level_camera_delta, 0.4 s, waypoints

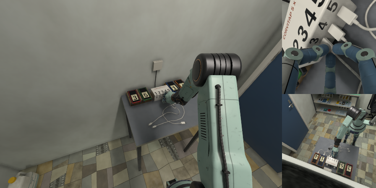R 198 661 632, -24 70 67, 23 71 -66, 8, tips 0 -9 144, 11 9 146, -9 9 146. Base. Camera 713, 0 70 72, 100 0 0

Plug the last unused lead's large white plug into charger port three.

R501500499501500500492t500500500i494493497m505493497 B500500500
